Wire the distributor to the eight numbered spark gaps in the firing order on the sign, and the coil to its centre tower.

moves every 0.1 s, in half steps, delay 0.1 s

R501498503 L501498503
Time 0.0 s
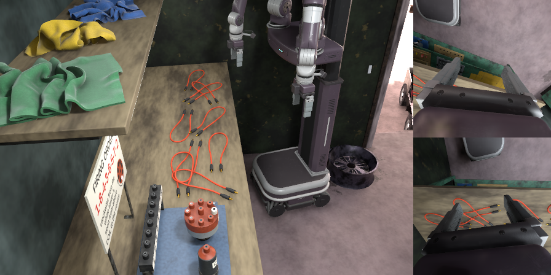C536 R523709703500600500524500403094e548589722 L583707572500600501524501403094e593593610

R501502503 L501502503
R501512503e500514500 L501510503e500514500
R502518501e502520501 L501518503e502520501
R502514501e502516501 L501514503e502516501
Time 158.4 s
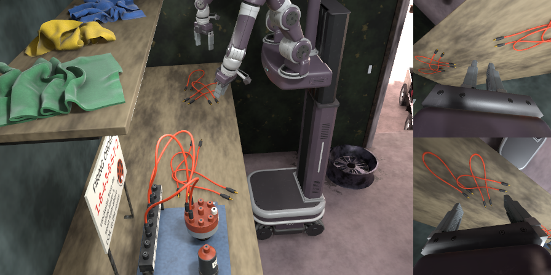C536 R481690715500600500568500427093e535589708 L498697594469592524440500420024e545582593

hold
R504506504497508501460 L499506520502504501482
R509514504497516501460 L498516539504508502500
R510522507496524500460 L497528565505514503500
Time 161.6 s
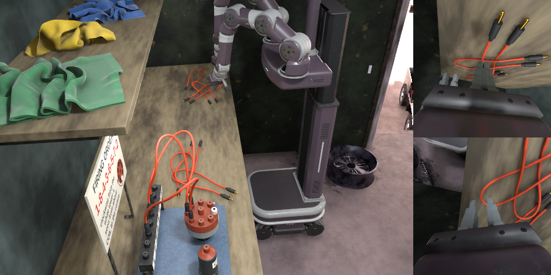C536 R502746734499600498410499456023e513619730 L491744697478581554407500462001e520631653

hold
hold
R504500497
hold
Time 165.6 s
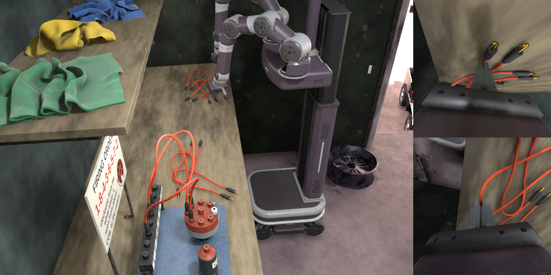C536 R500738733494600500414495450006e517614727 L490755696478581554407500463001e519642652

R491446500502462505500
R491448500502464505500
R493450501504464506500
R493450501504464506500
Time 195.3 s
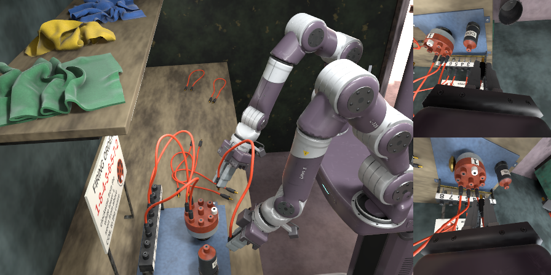C536 R492698452450581468555500416013e558594489 L501700398444582513477501403014e556587398

R444532464 L482506464498486499500
R461530479 L489502477497490501500
R477530489 L498500490499494502500
R486532493
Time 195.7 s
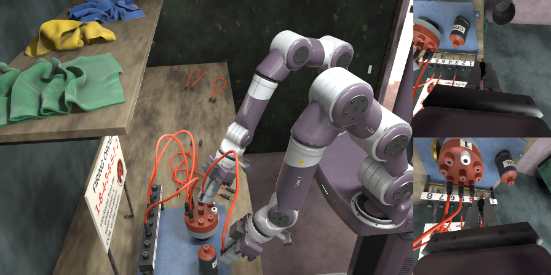C536 R481706444450580468554500416013e548602483 L497702391443582508486500401014e554589395

R490532497
R492532498500500500500
R496518500
hold
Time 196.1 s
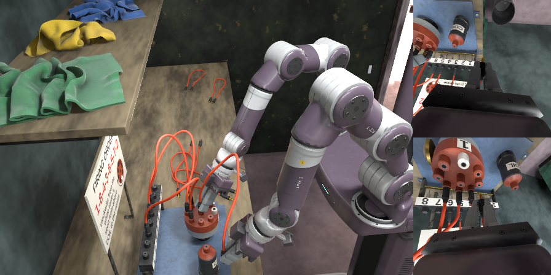C536 R479713443450580468554500416013e544609480 L497702391443582508487500401014e554590395

R504498502
hold
hold
hold
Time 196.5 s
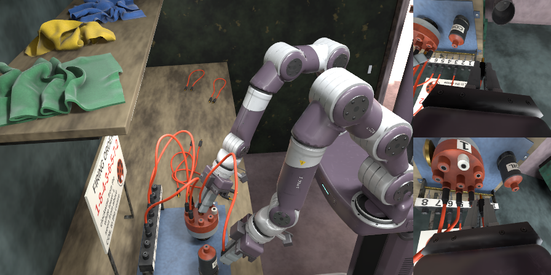C536 R479713443450580468554500416013e543610480 L497702391443582508487500401014e554590395

hold
hold
R503498504 L501496503
L500496504
hold
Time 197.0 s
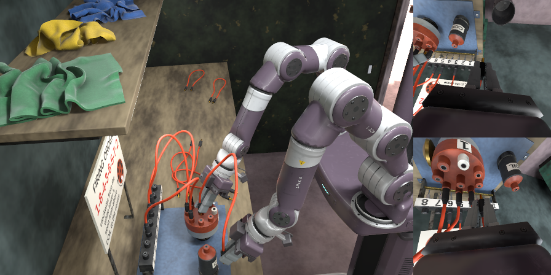C536 R479713443450580468554500416013e543610480 L497702391443582508487500401014e554589395

hold
hold
R504506502
R503516504
R501520503
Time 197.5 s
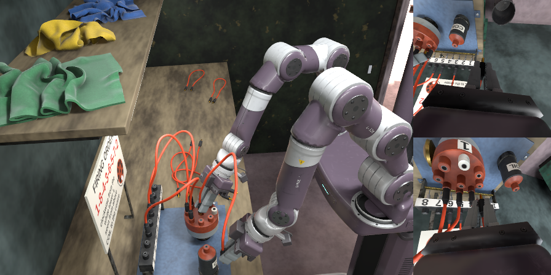C536 R479714443450580468554500416013e543610480 L497702391443582508487500401014e553589395

R501520503
R503518504
R504516502
R504518502
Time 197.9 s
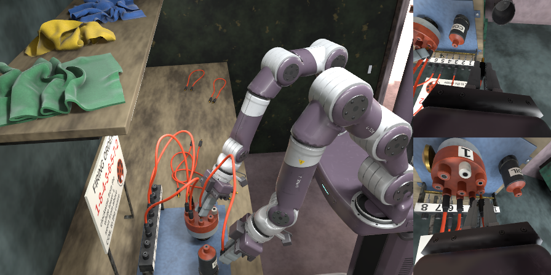C536 R479719444450580468554500416013e542613480 L497702391443582508487500401014e553589395

R502520501
R504522502
R503524504
R503524504502500496500
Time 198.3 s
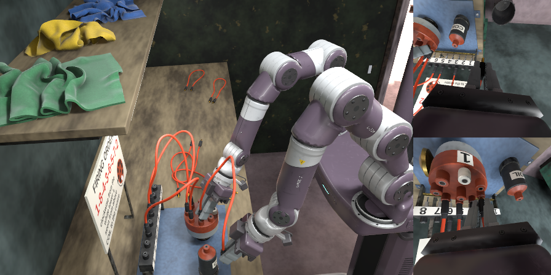C536 R479722443449580467554500416013e540616479 L497702391443582508487500401014e553589395

R501530503503500495500
R501534503
R501536503
R501538503505500494500
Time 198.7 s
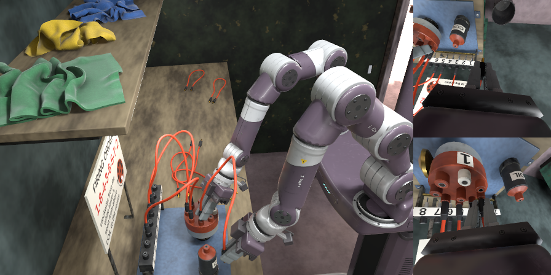C536 R479722443449579467554500416013e540617479 L498702391443582507487500401014e553590395

R501542503
hold
R501534503
R503518504500500496500
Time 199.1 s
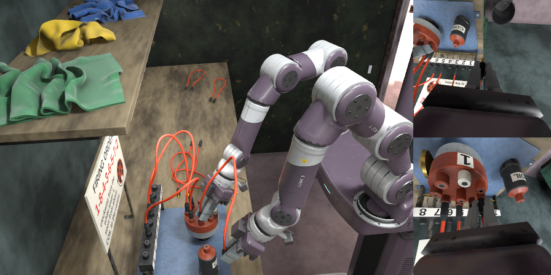C536 R479723443449580468554501416013e539618478 L498701391443582507487500401014e553590395

R504502504499500497500
R504498504
hold
hold
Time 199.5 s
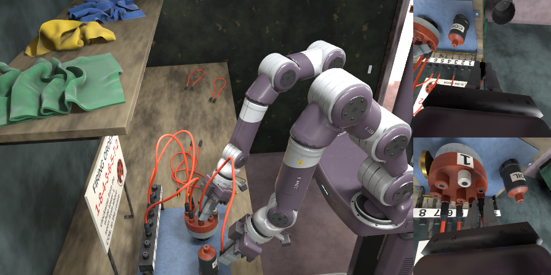C536 R479723443450580468554500416013e540616479 L496702391443582508487500401014e553590395

hold
hold
hold
hold
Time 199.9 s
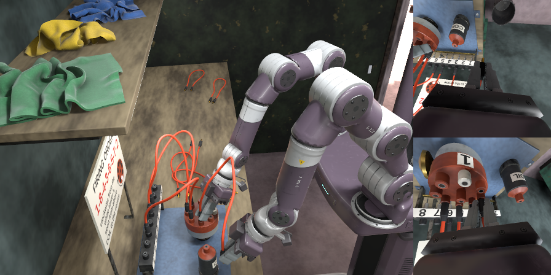C536 R479723443450580468554500416013e540617479 L497702391443582508487500401014e554589395

R504508504
R503516504
R503524504501500498500
R503530504
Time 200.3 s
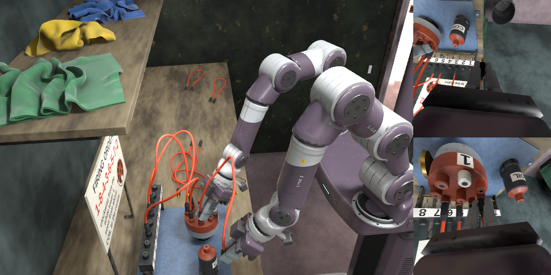C536 R479723443449580467554500416013e540617479 L498701391443582508487500401014e554589395

R503536504
R503540504500500500500
R503540504499500502500
hold
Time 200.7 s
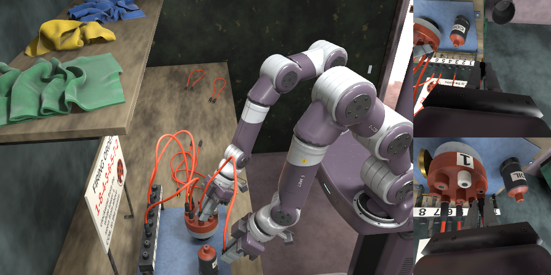C536 R479723443447577466554500416014e539618479 L498701391443582508487500401014e553590395

R494502499500500500500
R494502499501500498500
hold
hold
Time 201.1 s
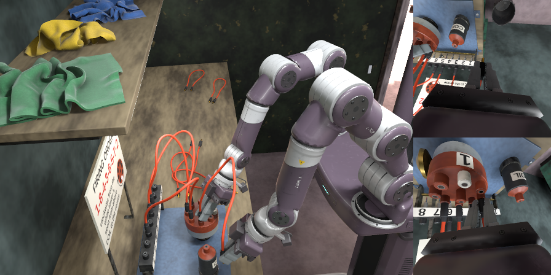C536 R479723443447578466554500416013e540618479 L497702391443582508487500401014e553590395

hold
hold
hold
hold
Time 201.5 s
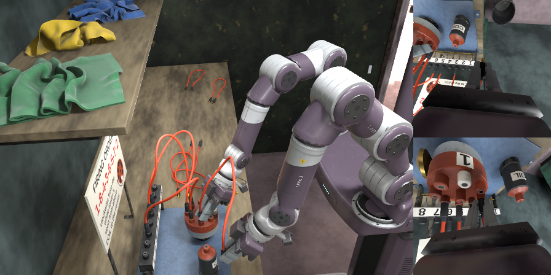C536 R479723443447578466554500416013e540618479 L497702391443582508487500401014e553589395

hold
R494512499
R494522499500500500500
R492530498501500498500
R492538498502500496500
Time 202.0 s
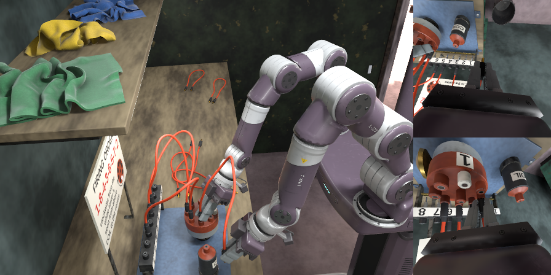C536 R479723443446577466554500416013e539618479 L498701392443582507487500401014e553589395

R492540498501500494500
R490546497498500490500 L492504498
R492504498501500498500
hold
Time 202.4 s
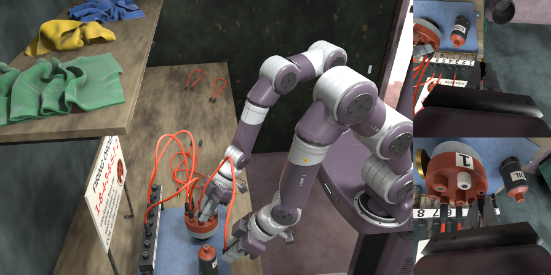C536 R479724443447577464554499416014e538619479 L498701392443582507487500401014e553590395

R492504498500500500500
hold
R492504498
hold
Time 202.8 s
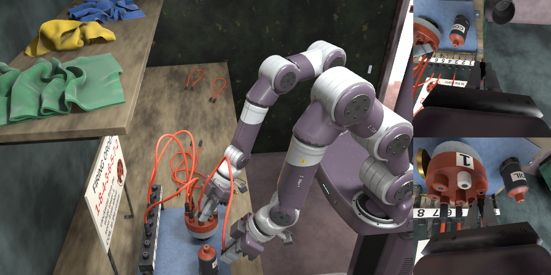C536 R479724443447577465555499416013e539619479 L498702391443582507487500401014e553590395

hold
hold
R492504498500500500511
hold
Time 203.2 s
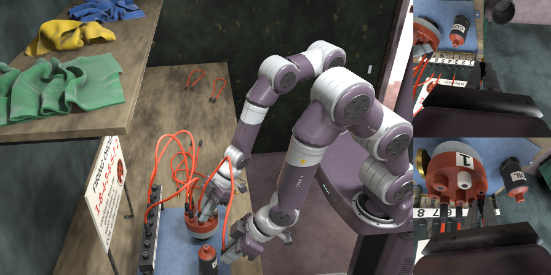C536 R479724443447577465555499416013e539618479 L497702391443582508487500401014e553590395

hold
hold
R500500500
R508488506
